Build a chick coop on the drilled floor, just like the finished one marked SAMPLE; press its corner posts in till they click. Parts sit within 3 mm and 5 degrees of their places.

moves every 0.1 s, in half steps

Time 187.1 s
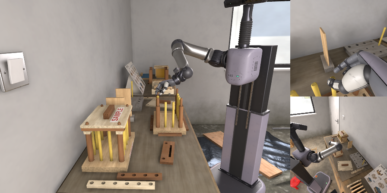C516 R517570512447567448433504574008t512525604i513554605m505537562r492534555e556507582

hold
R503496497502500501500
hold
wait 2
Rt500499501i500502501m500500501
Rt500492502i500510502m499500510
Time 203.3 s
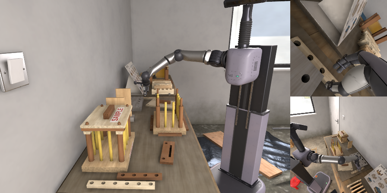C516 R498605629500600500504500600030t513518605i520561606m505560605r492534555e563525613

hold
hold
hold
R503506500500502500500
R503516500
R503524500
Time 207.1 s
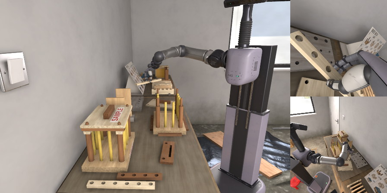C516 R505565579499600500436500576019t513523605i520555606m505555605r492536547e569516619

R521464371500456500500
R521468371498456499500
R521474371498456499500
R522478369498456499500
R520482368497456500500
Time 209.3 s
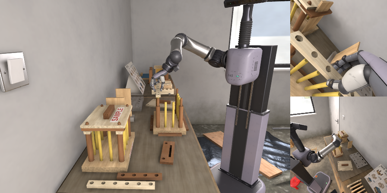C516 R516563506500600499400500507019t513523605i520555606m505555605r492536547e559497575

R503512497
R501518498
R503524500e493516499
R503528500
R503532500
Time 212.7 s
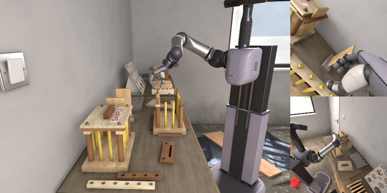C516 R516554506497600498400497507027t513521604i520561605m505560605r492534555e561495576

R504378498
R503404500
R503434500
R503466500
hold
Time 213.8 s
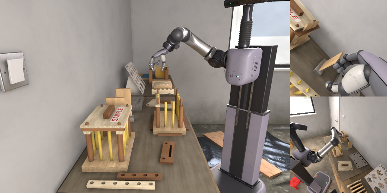C516 R516535505497600498400497507030t513518604i520561605m505560605r492534556e565489575

B517517500
B521522501
B526527501
B530532500
B534536500
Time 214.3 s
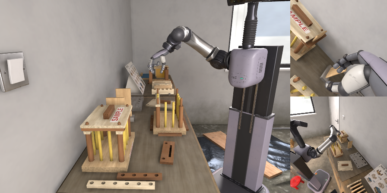C516 R514535487497600498400497506030t513518604i520561605m505560605r492534556e562489558

B538539501
B541542501
B543545501
B545547501
B548549501
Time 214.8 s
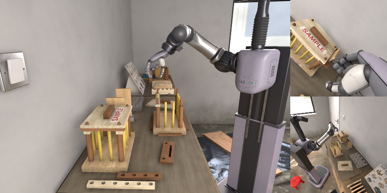C516 R510535454497600499400497506030t513518604i520561605m505560605r492534556e559489526

B550551500
B550553500
B550553501
B551553501
B550552501
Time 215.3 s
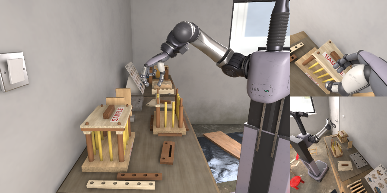C516 R506535415497600499400497506030t513518604i520561605m505560605r492534556e554489487

B549551501
B548549501
B546548501
B543545501
B541542501
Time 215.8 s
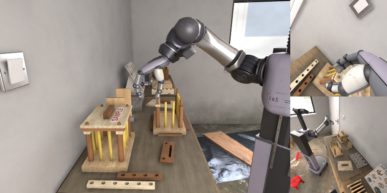C516 R502535378497600499400497505030t513518604i520561605m505560605r492534556e550489450

B538539500
B534535500
B530531501
B526527501
B521523500
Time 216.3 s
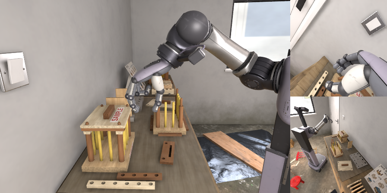C516 R499535352497600499400497505030t513518604i520561605m505560605r492534556e547489425

B516517500
B512512500
B507507500
hold
hold
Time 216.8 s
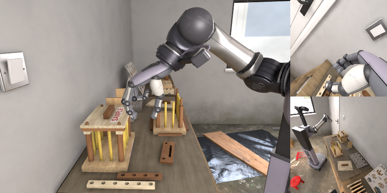C516 R499535344497600499400497505030t513518604i520561605m505560605r492534556e546489417

R496520515500506500500
R488544524500514500500
R483562530500526500500
R483564533500536500500
R484564531500542500500
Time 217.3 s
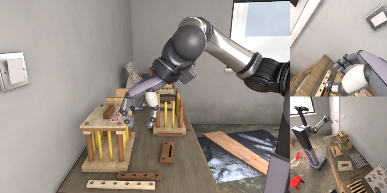C516 R496543348497600499401498515030t513518604i520561605m505560605r492534556e545491417

R486562532501544498500
R484560531500546500500
R484560531500546500500
R484560531500546500500
R484560531501546498500
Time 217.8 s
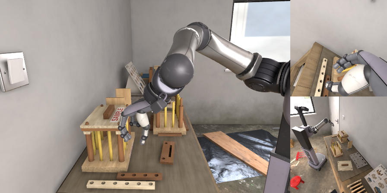C516 R492558356498600500413498550030t513518604i520561605m505560605r492534556e542496413

R484558531501546498500
R484560531500544500500
R484560531502544501500
R484560531500544500500
R484558531500546500500
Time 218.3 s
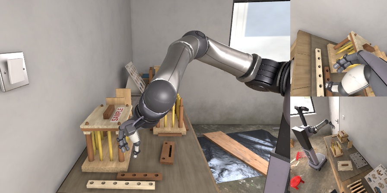C516 R488570362499600500432499574030t513518604i520561605m505560605r492534556e539503407

R484558531500546500500
R484560531500546500500
R484560531500546500500
R484560531500544500500
R484558531500544500500
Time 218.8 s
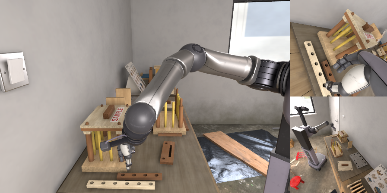C516 R484585370499600501465499594030t513518604i520561605m505560605r492534556e537513402

R486558532500544500500
R486560532500546500500
R483564533499544502500
R482566534499540502500
R483562533500530500500
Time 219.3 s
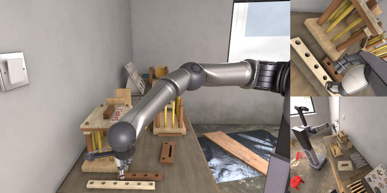C516 R479598377500600500497500600030t513518604i520561605m505560605r492534556e536527396

R487552528500518500500
R493532518
hold
hold
hold
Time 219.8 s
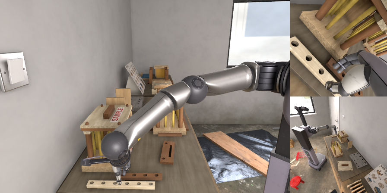C516 R477606381500600500505500600030t513518604i520561605m505560605r492534556e537535394

R501506498
R501516498
R501524498
R501526498
R503524500
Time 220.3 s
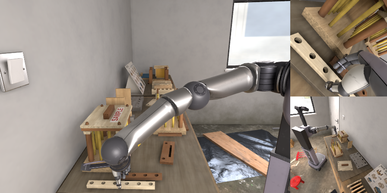C516 R477609381500600500505500600030t513518604i520561605m505560605r492534556e538540391

R503518500
R503510500
hold
R503502500m500501501
hold
hold
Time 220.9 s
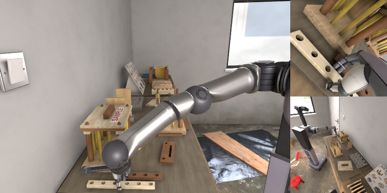C516 R477611381500600501505499600030t513518604i520561605m505560605r492534556e540543390

Rt500504500i500496500m500496500
Rm500495500
Rt500504500i500496500
Rt500504500i500496500m500496500
Rt500499500i500496500m500501500
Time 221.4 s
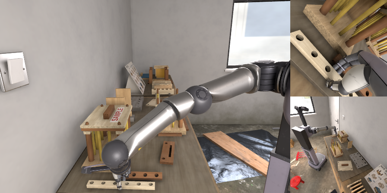C516 R477611381500600501505499600022t513521605i520556605m505555605r492534556e540543390

Ri500496500
Rt500504499i500499500m500499500r500500499
Rt501510498i500499499m500496499r500500498
Rt501514497i500497499m500495499r500500497
Rt501512497
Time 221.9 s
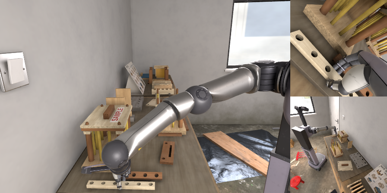C516 R477612381500600501505499600020t513523604i520555605m505555605r492534554e540543390

R502488501i499495499m500495499r500500498
R500464500r500500498
R500430500m499494498r500500498
R503396500
R504374501r500500498
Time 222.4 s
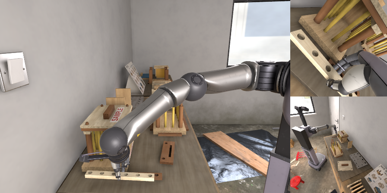C516 R477600381500600500505500600020t513523604i520556605m505555605r492534551e537533394

R504364501
R503360500
R503360500r500501498
R503360500
R503362500
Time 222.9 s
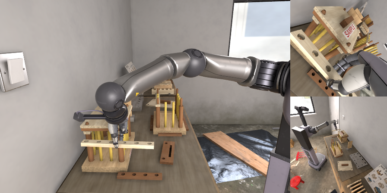C516 R477573381500600500505500600020t513523604i519556605m505555605r492535549e537515400

R503378500
R504402498t500510498r500501499
R504434498
R503464500
hold
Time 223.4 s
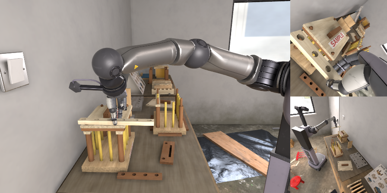C516 R477554381500600500505500600020t513523604i519555605m505555605r492536547e539508399

hold
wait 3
B500500499
B499497491
B497490475
B495483458
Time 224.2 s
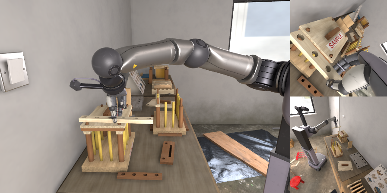C516 R476553387500600501508499600020t513523604i519555605m505555605r492536547e538508404

B493478445
B492474437
B491473433
B492474435
B493477443
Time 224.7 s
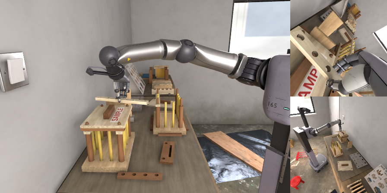C516 R475553439500600500531500595020t513523604i519555605m505555605r492536547e539508441

B494482456
B496489472
B499495486
B502495487
B505489475
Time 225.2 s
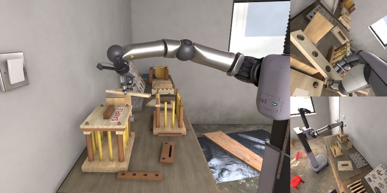C516 R478553461500600500541500591020t513523604i519555605m505555605r492536547e542508457

B508480458
B510474444
B511470436
B511469434
B510471437
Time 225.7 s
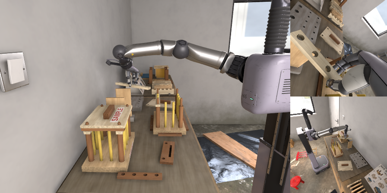C516 R482554506500600500558500581020t513523604i519555605m505555605r492536547e544508487

B508475446
B506482459
B504490476
hold
hold
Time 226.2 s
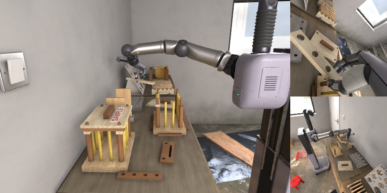C516 R490553532500600500568500573020t513523604i519555605m505555605r492536547e549508506

hold
hold
hold
R527498486500506500500e522472521
R553498469500512500500e542446533
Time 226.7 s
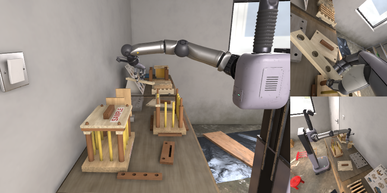C516 R490553531500600500568500573020t513523604i519555605m505555605r492536547e550507506

R580496458500524500500e557428535
R596500455500536500500e556430527
R601500455500544500500e558442528
R603502453498548499500e558456534
R601502452498548499500
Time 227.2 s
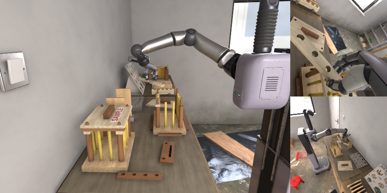C516 R509554522499600501584500554020t513523604i519555605m505555605r492536547e562493513

R601500452498548499500
R601500452500548497500
R601500449500548497500
R601500449498548499500
R598502452500548500500
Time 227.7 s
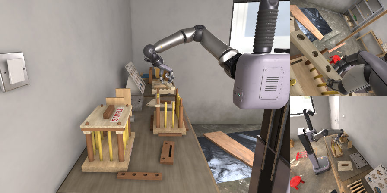C516 R531555512500600500598500521020t513523604i519555605m505555605r492536547e575489522

R593514455498544499500
R580526461498540499500
R556540471498528499500
R531546482500518500500
R513536490
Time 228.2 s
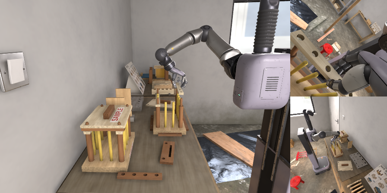C516 R545560505500600500600500497020t513523604i519555605m505555605r492536547e585490528

hold
hold
hold
hold
R498498496498498496500t499510497
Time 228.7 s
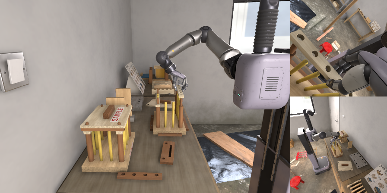C516 R546563504500600500600500494020t513523604i519555605m505555605r492536547e584490529

R497500495496496492500
R498508496
R500516497
R501524498
R501530498
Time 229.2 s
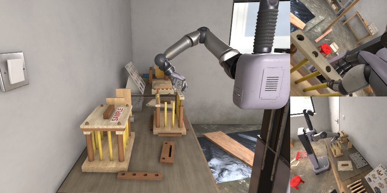C516 R546566504503600499600497496020t512523604i519555605m505555605r492536547e582491528

R500532497
R500534497
R500534497
R501532498
R501524498
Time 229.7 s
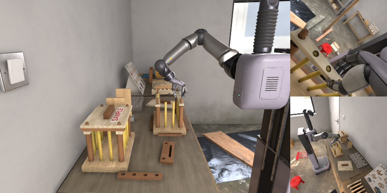C516 R546574504503600499600497496020t512523604i519555605m505555605r492536547e579494528

R501518498
hold
hold
Rt501510498i499494498m501494498
hold
hold
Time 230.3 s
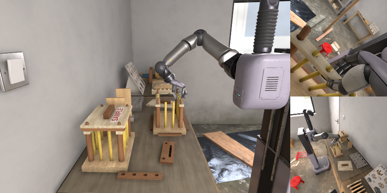C516 R546576504503600499600497496020t512522604i519555605m506555605r492536547e578495528

R500500497t500505499i500497499m499497499
Rt499500500i500501500m499500500
Rt500499500i500502500m499502500
R500494497t500497500i500503500m500503500
R500472497501500498500t500496500i500504500m500504500
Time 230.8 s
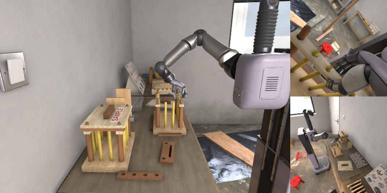C516 R546575504503600499600497496025t512520605i519557605m505557605r492536547e578495528

R498446493t500493500i500507500m500508500r500499502
R492424475500506500500r500499504
R482414450500514500500r500499504
R468424423500526500500i501502500r500499505
R456440400500536500500r500499504
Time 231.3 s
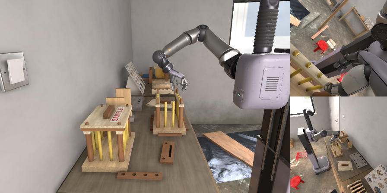C516 R542560495503600499599497486038t512514605i520564605m505565605r492534553e579489524

R451462385500542500500e454484453
R450478379500546500500r500500502e448508466
R450496379500548500500e443530481
R450510379500548500500e441546486
R451528382499548502500e438554487
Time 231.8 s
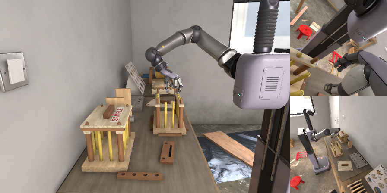C516 R532557470503600499589497454038t512514605i520564605m505565605r492534555e567490517

R452544383499548502500e438562484
R454556387500548503500e440568484
R456562392500550503500e443572481
R457566393499550502500e446576478
R456566394499550502500e448578472
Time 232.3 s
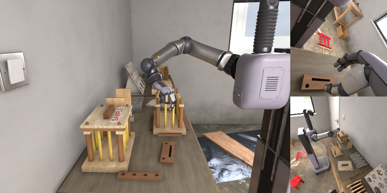C516 R522568449502600499570498428038t512514605i520564605m505565605r492534555e554504512

R456568392499548502500e451570461
R454568393500548503500e456550447
R456568392500548503500e459540437
R456568394500548503500e463542435
R457568393500548503500e466544429
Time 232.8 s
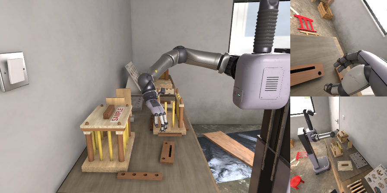C516 R512584423501600499537499407038t512514605i520564605m505565605r492534555e545516500

R456568394500548503500
R456568394500548503500
R456568394499548502500
R456568394500542503500
R456566397500534503500
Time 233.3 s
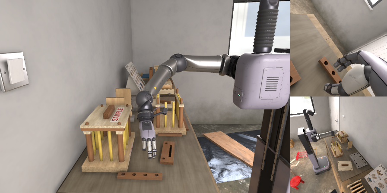C516 R502598401501600499504499400038t512514605i520564605m505565605r492534555e539524481

R463556414500522503500
R475542434500512503500
R485524461500506503500
hold
hold
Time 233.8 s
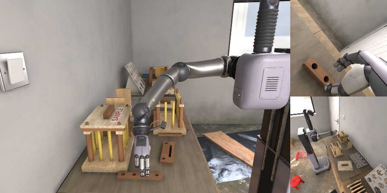C516 R498605390500600499496499400038t512514605i520564605m505565605r492534555e540533466

hold
R502500501500500500500
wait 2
R500504503500502500500
R500510506502504501500
R500514506
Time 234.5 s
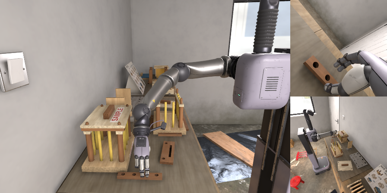C516 R497606390500600500495500400038t512514605i520564605m505565605r492534555e540533466

R500514503
R502520501
R503524500
R503524500
R501520498
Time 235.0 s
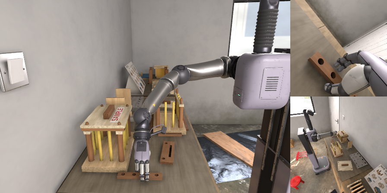C516 R497611391500600500495500400038t512514605i520564605m505565605r492534555e540536465

hold
hold
Rt501500500
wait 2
Rt501501500
Rt501505500i500496500m500496500
Ri500495500m500495500
Rt500505500
